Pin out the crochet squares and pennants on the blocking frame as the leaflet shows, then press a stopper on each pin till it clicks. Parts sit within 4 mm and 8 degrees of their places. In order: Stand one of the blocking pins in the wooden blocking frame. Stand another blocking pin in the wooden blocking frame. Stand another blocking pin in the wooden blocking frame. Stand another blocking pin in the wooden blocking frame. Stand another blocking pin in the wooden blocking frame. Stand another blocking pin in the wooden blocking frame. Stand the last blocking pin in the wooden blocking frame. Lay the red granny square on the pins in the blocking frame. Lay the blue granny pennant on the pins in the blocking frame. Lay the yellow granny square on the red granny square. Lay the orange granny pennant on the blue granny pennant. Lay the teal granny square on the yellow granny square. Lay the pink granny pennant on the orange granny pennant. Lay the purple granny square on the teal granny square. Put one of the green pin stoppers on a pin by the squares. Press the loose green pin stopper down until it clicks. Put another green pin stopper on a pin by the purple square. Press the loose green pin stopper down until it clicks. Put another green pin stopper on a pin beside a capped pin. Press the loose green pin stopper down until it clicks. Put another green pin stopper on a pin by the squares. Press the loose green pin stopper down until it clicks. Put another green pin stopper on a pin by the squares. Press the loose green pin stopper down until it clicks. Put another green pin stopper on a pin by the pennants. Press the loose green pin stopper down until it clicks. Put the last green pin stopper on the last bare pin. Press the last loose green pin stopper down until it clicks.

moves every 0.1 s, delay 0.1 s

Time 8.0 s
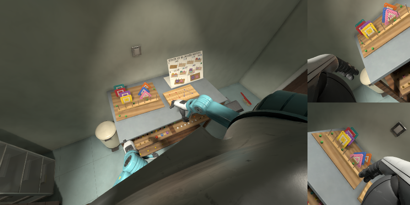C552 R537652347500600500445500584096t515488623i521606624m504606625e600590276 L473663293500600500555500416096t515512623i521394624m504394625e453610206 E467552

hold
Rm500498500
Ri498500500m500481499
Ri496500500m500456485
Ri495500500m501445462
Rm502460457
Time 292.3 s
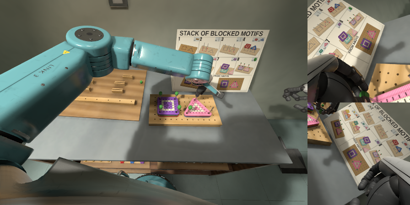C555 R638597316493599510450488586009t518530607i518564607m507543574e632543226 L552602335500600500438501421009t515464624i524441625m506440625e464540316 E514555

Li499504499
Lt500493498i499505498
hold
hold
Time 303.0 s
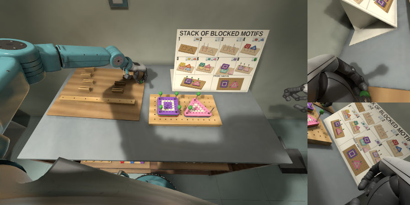C555 R638597316493599510450488586009t518530607i518564607m507543574e632543226 L482620373500600500424500435009t516465625i524441625m507442626e414545313 E514555

L504457497499501500500
L516460489499504500500t500493497i499503499
L529469480500508500500
L540480474500511500500t500493498
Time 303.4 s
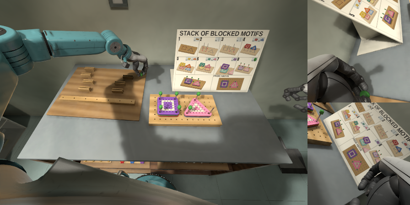C555 R638597316493599510450488586009t518530607i518564607m507543574e632543226 L485604371500600500423500437009t516465625i524441625m507442626e412537313 E514555

L544489470500512500500e520492508
L546493469499513500500e524493508
L546493469499513500500
L546493469500512500500
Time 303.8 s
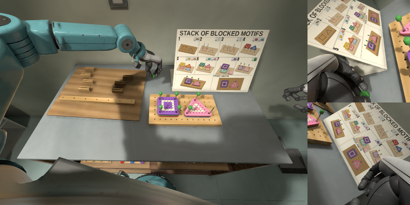C555 R638597316493599510450488586009t518530607i518564607m507543574e632543226 L503598359500600500413500451009t515465624i524441625m507442626e419533316 E514555

L545494469500512500500
L546493469500512500500e533497506
L546493469500513500500e534496504
L545494469500513499500e536498503
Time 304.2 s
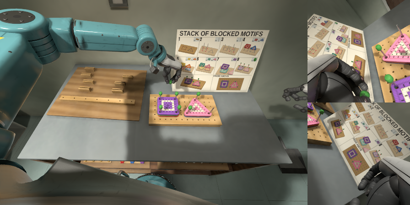C555 R638598316493599510450488586009t518530607i518564607m507543574e632544226 L522595346500600500405500467009t515465624i524441625m507442626e432532318 E514555

L545494469499512499500
L545494469500512500500
L546493469500512500500
L545493469500512499500
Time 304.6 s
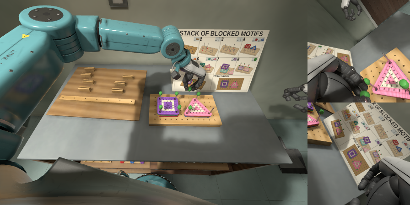C555 R638597316493599510450488586009t518530607i518564607m507543574e632543226 L541592333500600500401500485009t515465624i524441625m507442626e448532319 E514555

L544494471500512499500e542501491
L538501475500511500500
L529508480500508500500
L517515488500505499500
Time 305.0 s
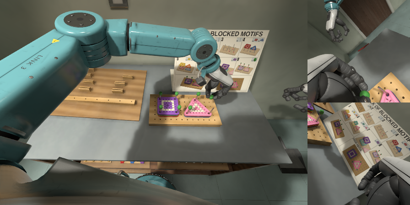C555 R638598317493599510450488586009t518530607i518564607m507543574e632544227 L560590321500600500400500503009t515465624i524441625m507442626e465534316 E514555

L507516496e507519498
L501512499e501515500
Le500506500
hold
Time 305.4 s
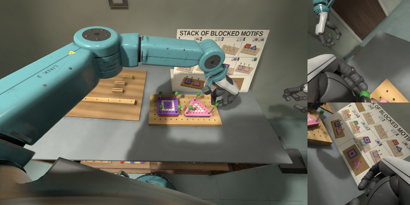C555 R638597316493599510450488586009t518530607i518564607m507543574e632543226 L564596317500600499400500507009t515465624i524441625m507442626e469540314 E514555

hold
L500506499
L499511499501500500500e500511500
L499511499e500513500
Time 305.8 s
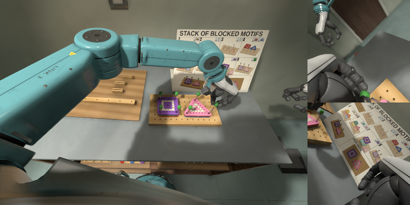C555 R638598316493599510450488586009t518530607i518564607m507543574e632544226 L564597317500600500400500507009t515465624i524441625m507442626e469540314 E514555

L500508500e500511499
L500507500e501507499
L500506500e502505499
L500504500
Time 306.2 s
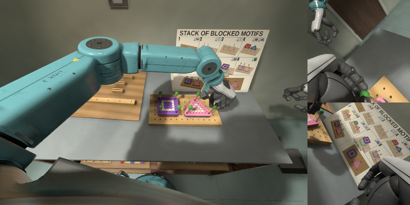C555 R638597316493599510450488586009t518530607i518564607m507543574e632543226 L564601317500600500400500507009t515465624i524441625m507442626e469545313 E514555

hold
hold
L500500500500500501500t500494498i500502499
Lt500498500i500501500m500501500
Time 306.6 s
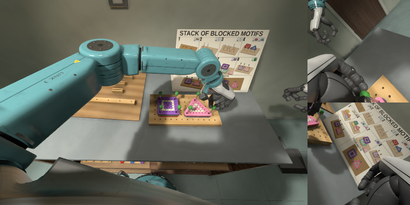C555 R638597316493599510450488586009t518530607i518564607m507543574e632543226 L564602317500600500400500507009t515465624i524441625m507442626e469545313 E514555

Lt500501500i500499500m500499500
Lt500501500i500499500m500499500
Lt500502500i500498500m500498500
Li500498500m500498500
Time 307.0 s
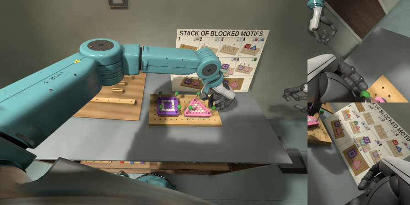C555 R638597316493599510450488586009t518530607i518564607m507543574e632543226 L564602317499600500400499507012t515467625i524440625m507441626e470545313 E514555

hold
Li499500500m500498500
L500500500500500499500i500501500
L499498500500500496500
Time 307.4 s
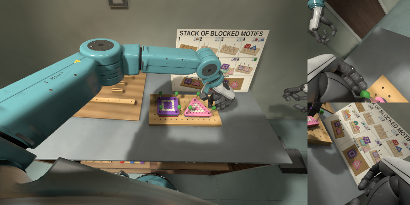C555 R638597316493599510450488586009t518530607i518564607m507543574e632543226 L564602317499600500400499507015t515468625i524438625m507439626e469545313 E514555

L498495500499500493500i501500500m500500499
L499495500
hold
L501500499500500499500
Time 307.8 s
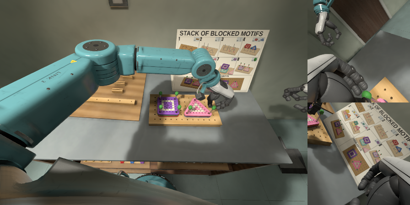C555 R638597316493599510450488586009t518530607i518564607m507543574e632543226 L564600317506600500400506507015t515468625i524439625m507438625e466546314 E514555

Lt500496499i500502500m500502500
L499500500i499504500m500505500
Lt500496500i499504500
Lt500498500i499501500m499500500
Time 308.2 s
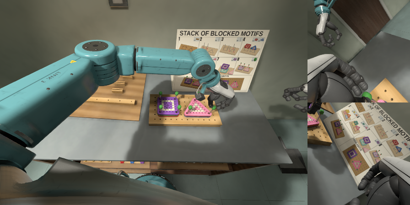C555 R638597316493599510450488586009t518530607i518564607m507543574e632543226 L564600317507600500400507507010t515465624i524440625m507440625e466547314 E514555

Lt500494498i500502499m499501499
Lt500499500i501500500m500501500
Lt500497499i500502499m500503499
Lt500496499i499502499m500503499
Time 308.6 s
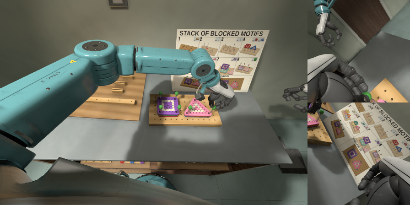C555 R638597316493599510450488586009t518530607i518564607m507543574e632543226 L564600317507600500400507507005t515462624i524443625m506442625e465547314 E514555

Lt500497499i499502500
hold
hold
hold
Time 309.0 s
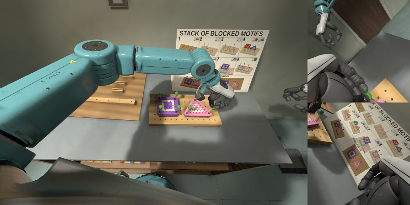C555 R638597316493599510450488586009t518530607i518564607m507543574e632543226 L564600317507600500400507507003t515461624i523444625m506442625e465547314 E514555

L500504500t500496499i500501499m500503499
L499508501
L498510501
L498512501i500501500
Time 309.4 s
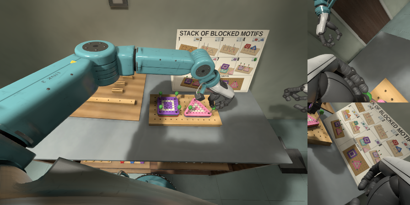C555 R638597316493599510450488586009t518530607i518564607m507543574e632543226 L564601317508600500401508507003t515461623i523444624m506442625e466547314 E514555

L497514501499500498500
L496514501499500496500t501495498m500504498
L496514501
Lt501496499
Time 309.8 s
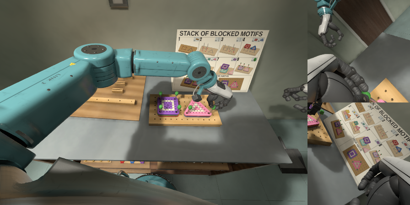C555 R638597316493599510450488586009t518530607i518564607m507543574e632544227 L564602317512599499401512507003t515460623i524443625m506441625e463549315 E514555

Li499503499
hold
Lt501496499
hold
L498512500
L498509500500500501500
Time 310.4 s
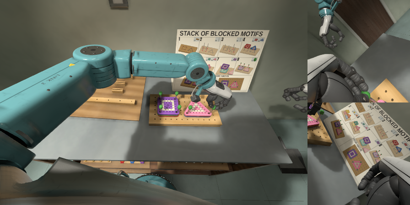C555 R638597316493599510450488586009t518530607i518564607m507543574e632544227 L564602317513599499401513507003t515460623i524442625m506441625e463550315 E514555

L498505500
L499503500
L500501500500500500500
L500500500
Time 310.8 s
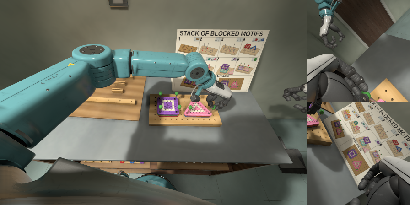C555 R638597316493599510450488586009t518530607i518564607m507543574e632543226 L563601317513599499401513507003t515460623i524443625m506441625e462549315 E514555

Lt500497499m500504498
Lt500499500i500501500m500501500
Lt500501500i500499500m500499500
Li500498500m500498500
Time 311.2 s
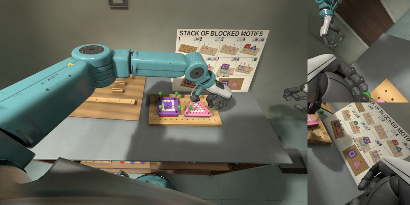C555 R638597316493599510450488586009t518530607i518564607m507543574e632543226 L563601317513599499401513507004t515460623i524442625m506441626e462549315 E514555

Lt500502500i500498500m500497500
Lt500503500i500497500m500497500
Lt500504500i500496500m500496500
Li500496500
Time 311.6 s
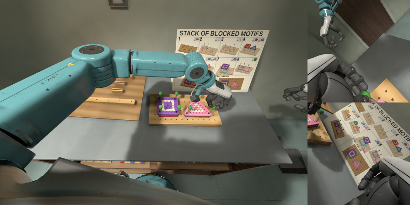C555 R638597316493599510450488586009t518530607i518564607m507543574e632543226 L563601317513599499401513507008t515462623i524440625m506438626e462549315 E514555

Lt500504500
Lt500504501
Lt500504501
Lt500503501
